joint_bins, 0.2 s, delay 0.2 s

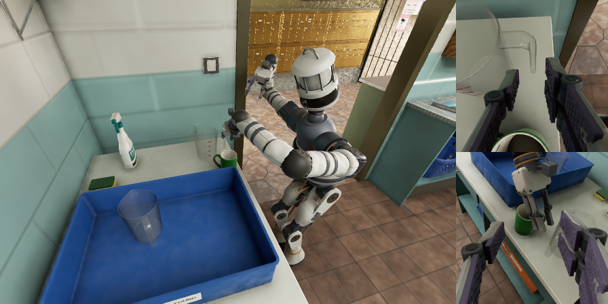R joints 158 93 112 131 133 77 1, 246 -220 307, 62 64 -44, 77 -60 21, 60. L joints 126 17 92 91 119 54 -19, 404 -131 144, 3 -69 -72, -100 1 -5, 29. Torso joints 404. Camera 634 703 675, -22 -78 -59, -96 27 0

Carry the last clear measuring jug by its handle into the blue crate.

128 128 128 128 128 128 129 127 124 118 122 124 121 119 132 61 128
